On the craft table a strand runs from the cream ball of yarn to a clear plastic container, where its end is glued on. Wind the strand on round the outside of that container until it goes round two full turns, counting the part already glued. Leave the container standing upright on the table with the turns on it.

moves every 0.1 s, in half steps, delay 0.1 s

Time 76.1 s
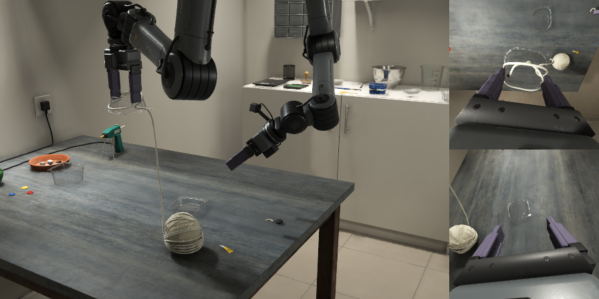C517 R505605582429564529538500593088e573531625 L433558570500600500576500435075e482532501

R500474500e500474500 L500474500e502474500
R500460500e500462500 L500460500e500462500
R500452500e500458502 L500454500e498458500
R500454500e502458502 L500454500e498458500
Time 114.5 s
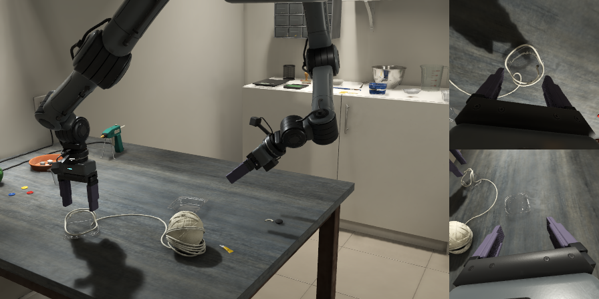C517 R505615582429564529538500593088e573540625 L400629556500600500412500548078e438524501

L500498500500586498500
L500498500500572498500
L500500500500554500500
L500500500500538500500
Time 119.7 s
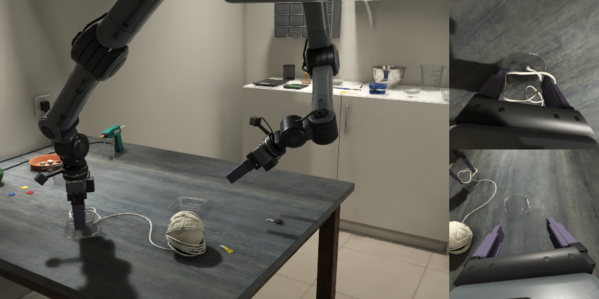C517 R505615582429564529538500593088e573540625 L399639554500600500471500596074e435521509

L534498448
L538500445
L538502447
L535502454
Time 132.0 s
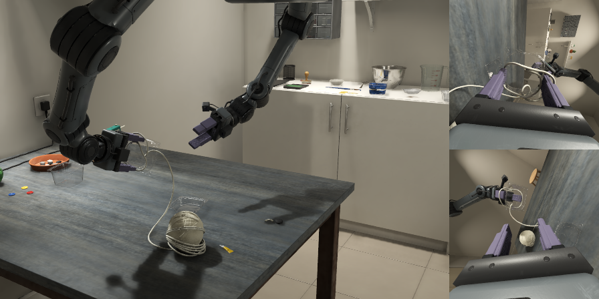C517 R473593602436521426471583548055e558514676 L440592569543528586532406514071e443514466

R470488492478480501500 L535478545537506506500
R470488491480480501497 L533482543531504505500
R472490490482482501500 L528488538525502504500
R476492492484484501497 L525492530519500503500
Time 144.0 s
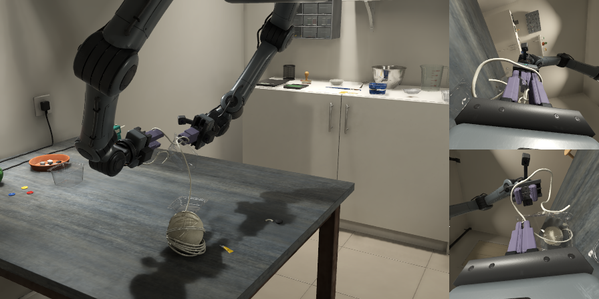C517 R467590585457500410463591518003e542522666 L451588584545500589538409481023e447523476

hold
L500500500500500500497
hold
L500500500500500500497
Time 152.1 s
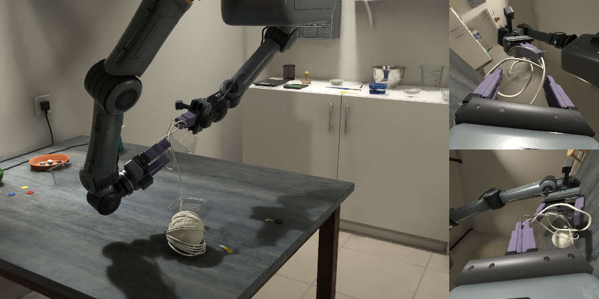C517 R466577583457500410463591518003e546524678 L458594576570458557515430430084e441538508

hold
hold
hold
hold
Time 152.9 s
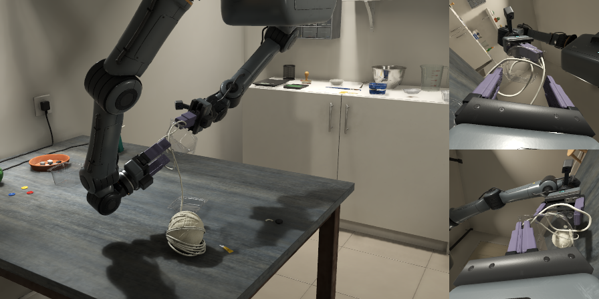C517 R466577583457500410463591518003e546524678 L458594576570458557515430430084e441538508

hold
hold
hold
hold
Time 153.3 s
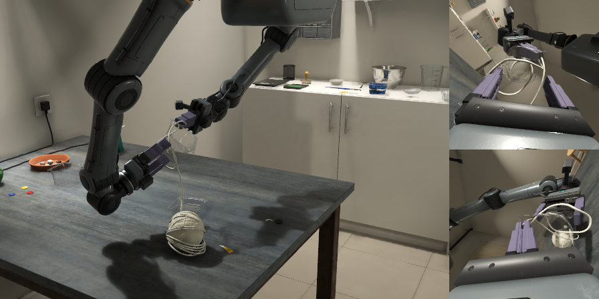C517 R466577583457500410463591518003e546524678 L458594576570458557515430430084e441538508

hold
L502502502502496498505
L506502501501490494500
L512502502501488492500
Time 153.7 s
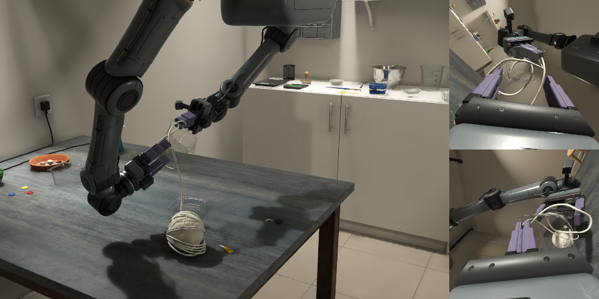C517 R466577583457500410463591518003e546524678 L459595577567456559516430430084e443539507

L515498506501488494500
L518494511501490496500
R500500500 L519492515
L519490515500498498500
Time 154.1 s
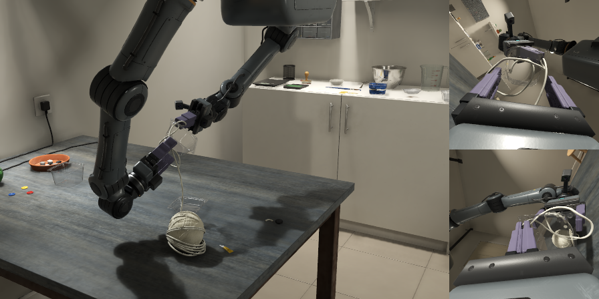C517 R466577583457500410463591518003e546524678 L462594578562453564518430431089e445541504

L517486516
L512490512
L510494511
L507494509
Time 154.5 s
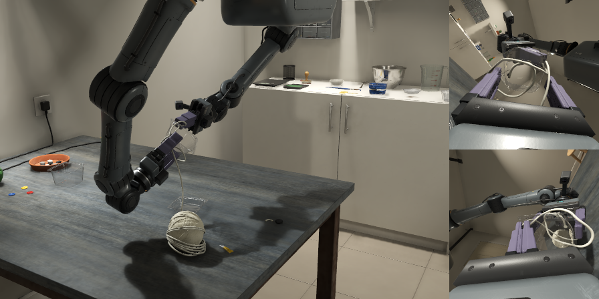C517 R466577583457500410463591518003e546524678 L465592582561453564519430431089e445541501

L505496505
hold
hold
L500500500500500500497
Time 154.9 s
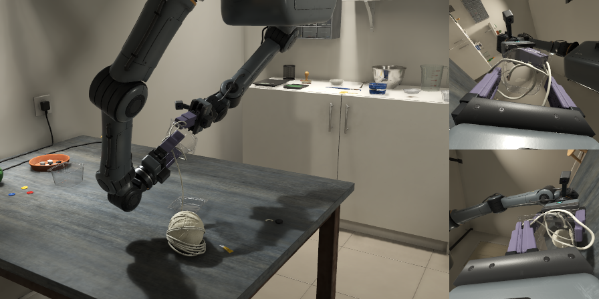C517 R466577583457500410463591518003e546524678 L466591583561453564518430431089e445541501

hold
hold
hold
L500500500500500500497
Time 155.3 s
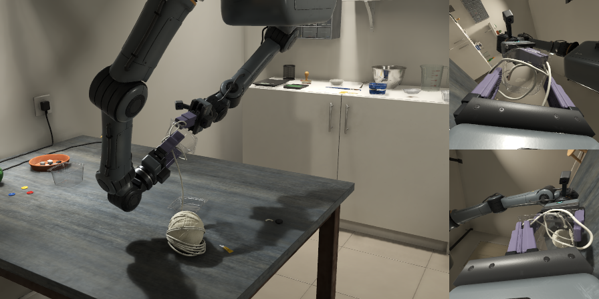C517 R466577583457500410463591518003e546524678 L466591583561453564518430431086e445541501

hold
L500500500500500500497
hold
L500500500500500500497
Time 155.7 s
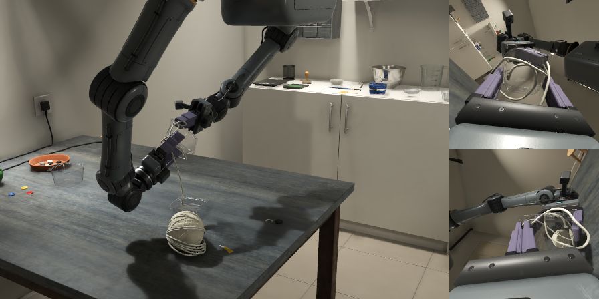C517 R466577583457500410463591518003e546524678 L466591583561453564518430431080e445541501

hold
L500500500500500500497
hold
hold
L500500500500500500497
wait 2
R500498500506504497500
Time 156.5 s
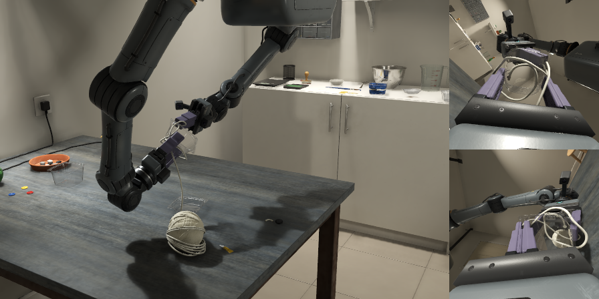C517 R466577583457500410463591518003e546524678 L466591583561453564518430431075e445541501

R502498500513508494500
R504498501521512491500 L500500500500500500497
R504496499524516488500
R504496499528518485500
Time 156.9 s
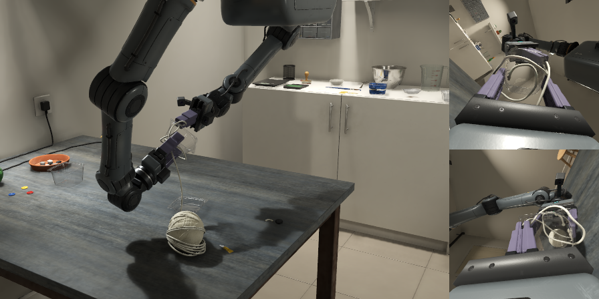C517 R466577583452510413468590528003e549521680 L466591583561453564518430431074e445541501

R504496499530518485500
R504494499526516488500
R504494497520514489500
R504496497515510492500
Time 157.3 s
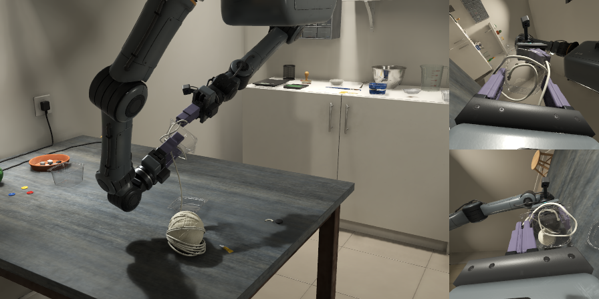C517 R467576583443533425482585550003e553517683 L466591583561453564518430431074e445541501

R504496497511506494500
hold
R500498500
hold
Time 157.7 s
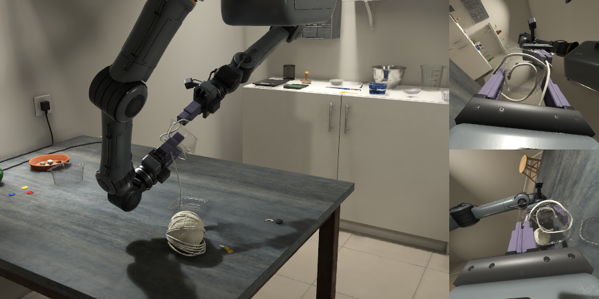C517 R468575582441542431489580558003e553516684 L466591583561453564518430431074e445541501

hold
hold
R500498498
R502496498
R504494497
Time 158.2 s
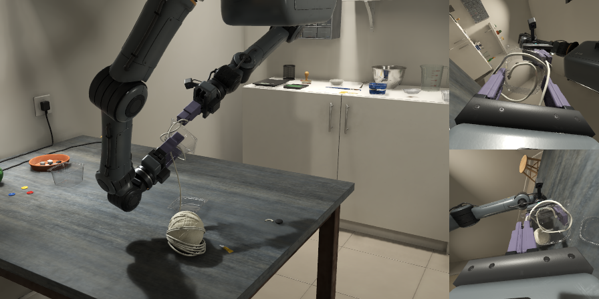C517 R468575582441542431489581558003e553516684 L466591583561453564518430431074e445541501

R504494497
R502496498 L500500500500500500497
R499496496
L500500500
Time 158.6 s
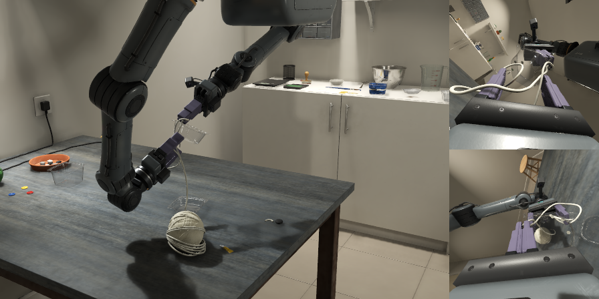C517 R468574581441542431489581558003e553516684 L466591583561453564518430431071e445541501

L500500500500500500497
hold
L500500500500500500497
hold
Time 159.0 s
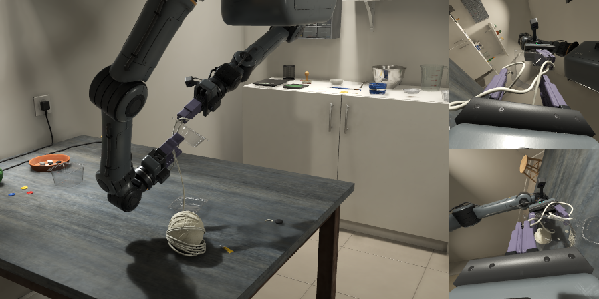C517 R468574581441542431489581558003e553516684 L466591583561453564518430431065e445541501

L500500500500500500497
hold
L500500500500500500497
hold
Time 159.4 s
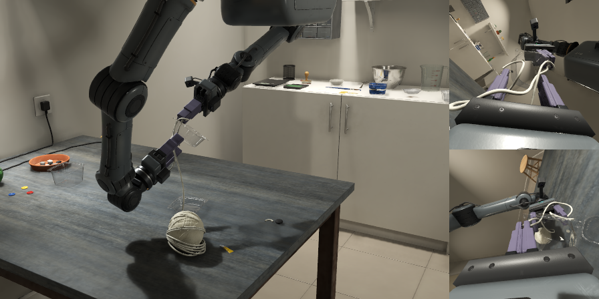C517 R468574581441542431489581558003e553516684 L466591583561453564518430431056e445541501

L500500500500500500497
hold
L500500500500500500497
hold
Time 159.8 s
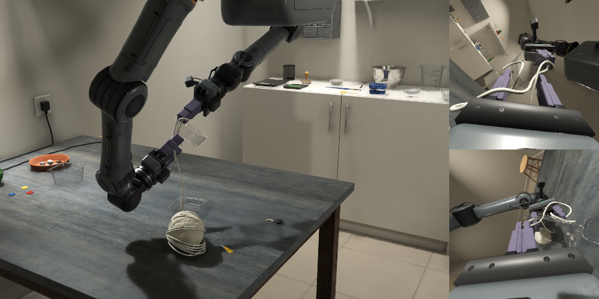C517 R468574581441542431489581558003e553516684 L466591583561453564518430431053e445541501

L500500500500500500497
hold
L500500500500500500497
hold
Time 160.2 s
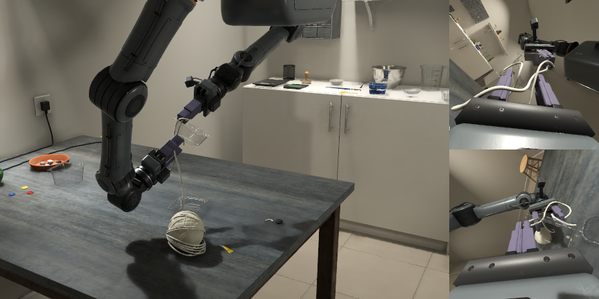C517 R468574581441542431489581558003e553516684 L466591583561453564518430431044e445541501

L500500500500500500497
hold
L500500500500500500497
hold
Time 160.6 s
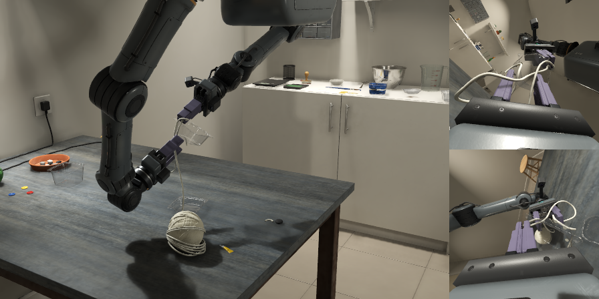C517 R468574581441542431489581558003e553516684 L466591583561453564518430431042e445541501

L500500500500500500497
hold
L500500500500500500497
hold
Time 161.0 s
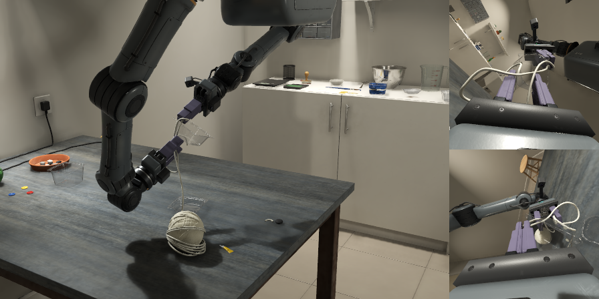C517 R468574581441542431489581558003e553516684 L466591582561453564518430431036e445541501

L500500500500500500497
hold
L500500500500500500497
hold
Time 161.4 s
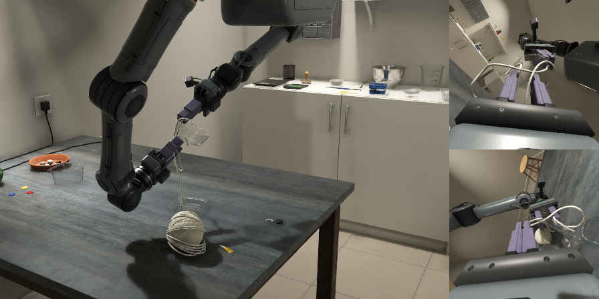C517 R468574581441542431489581558003e553516684 L466591582561453564518430431030e445541501

L500500500500500500497
hold
L500500500500500500497
hold
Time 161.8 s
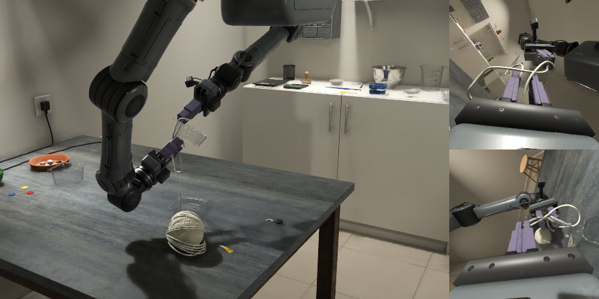C517 R468574581441542431489581558003e553516684 L466591582561453564518430431024e445541501

L500500500500500500497
hold
L500500500500500500497
hold
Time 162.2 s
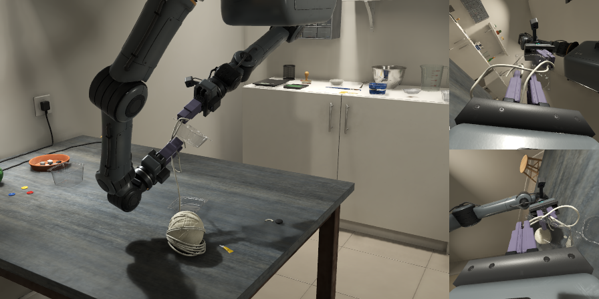C517 R468574581441542431489581558003e553516684 L466591582561453564518430431018e445541501

L500500500500500500497
hold
L500500500500500500497
hold
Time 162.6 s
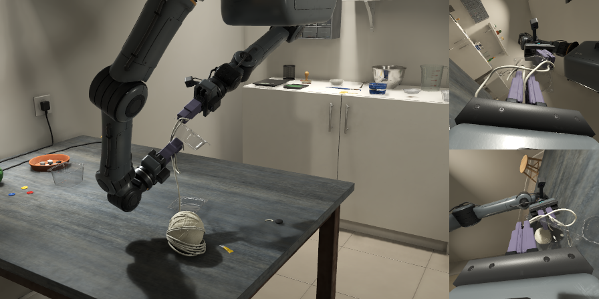C517 R468574581441542431489581558003e553516684 L466591582561453564518430431012e445541501

L500500500500500500497
hold
hold
hold
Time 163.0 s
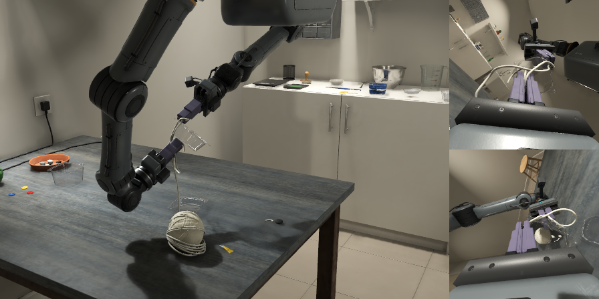C517 R468574581441542431489581558003e553516684 L466591582561453564518430431007e445541501

hold
hold
hold
hold
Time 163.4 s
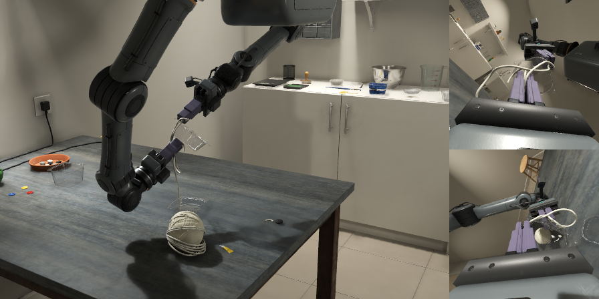C517 R468574581441542431489581558003e553516684 L466591582561453564518430431007e445541501

hold
hold
hold
hold
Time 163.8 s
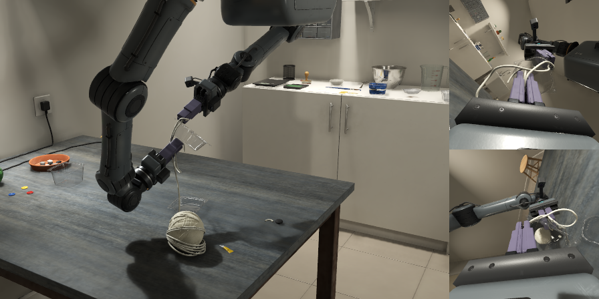C517 R468574581441542431489581558003e553516684 L466591582561453564518430431007e445541501

hold
hold
hold
hold
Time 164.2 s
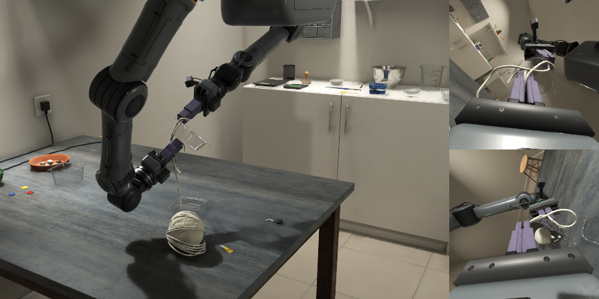C517 R468574581441542431489581558003e553516684 L466591582561453564518430431007e445541501

hold
hold
hold
hold
